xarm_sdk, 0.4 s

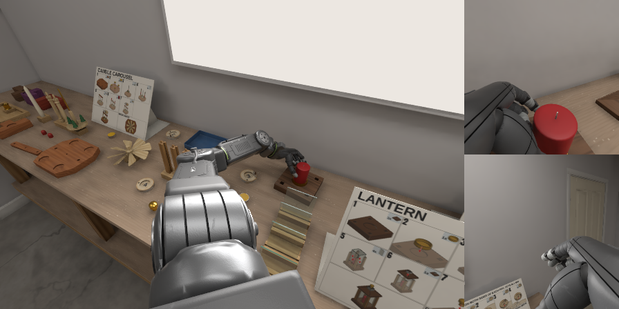R 508 -214 675, 37 69 -62, 92 -19 33, 81, tips 13 -10 103, 18 89 104, 3 89 105, -11 90 102, -24 88 86. L 463 594 86, 41 -61 -68, -82 -57 2, 42, tips 13 -1 104, 13 -76 105, 5 -36 62, -8 -34 55, -18 -33 50. Base. Head 76 40. Camera 73 84 651, 18 75 -64, 97 -24 0
right.set_servo_cartesian([508.3, -214.3, 675.0, 151.8, -45.3, 99.1])
right.set_gripper_position(850)
right.move_thumb(12.6, -10.3, 103.3)
right.move_index(17.8, 89.0, 104.3)
right.move_middle(3.3, 89.5, 105.3)
right.move_ring(-10.5, 89.9, 102.2)
right.move_little(-23.6, 87.9, 85.8)
left.set_servo_cartesian([462.8, 593.7, 85.8, 178.7, -47.2, -54.3])
left.set_gripper_position(447)
left.move_thumb(12.8, -1.3, 104.5)
left.move_index(13.1, -76.3, 105.3)
left.move_middle(5.3, -36.4, 62.3)
left.move_ring(-8.0, -33.9, 55.2)
left.move_little(-18.3, -33.0, 49.7)
base.move(0.0, 0.0, 0.0)
head.move(76.1, 39.8)

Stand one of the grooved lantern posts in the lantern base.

right.set_servo_cartesian([508.4, -214.2, 674.9, 151.9, -45.3, 99.0])
left.set_servo_cartesian([455.8, 604.8, 98.2, 178.7, -47.2, -54.3])
left.set_gripper_position(441)
left.move_thumb(12.7, -2.4, 104.5)
left.move_index(13.1, -74.9, 105.3)
left.move_middle(5.4, -36.4, 62.4)
left.move_ring(-8.0, -33.9, 55.3)
left.move_little(-18.2, -33.0, 49.8)
base.move(-0.1, 0.1, 0.0)
head.move(76.5, 39.9)
